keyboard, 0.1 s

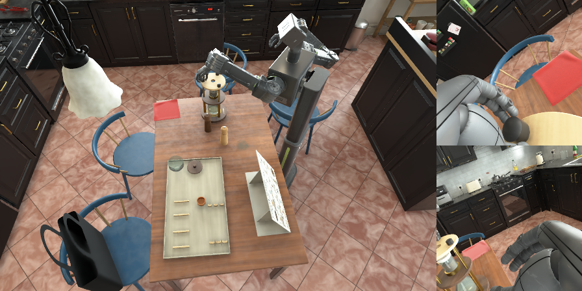R 378 1068 1620, -53 50 -68, -79 0 62, 27, tips 13 20 105, 18 59 106, 3 59 106, -11 60 102, -23 61 92. L -109 1169 1380, 1 100 0, 96 -1 27, 30, tips 13 -18 104, 20 -60 105, 5 -61 105, -8 -34 55, -18 -33 50. Base. Camera 1516, 0 81 58, 100 0 0

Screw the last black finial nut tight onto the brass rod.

L> x8 thumb 0 -2 0 index 0 2 0 middle 0 3 0
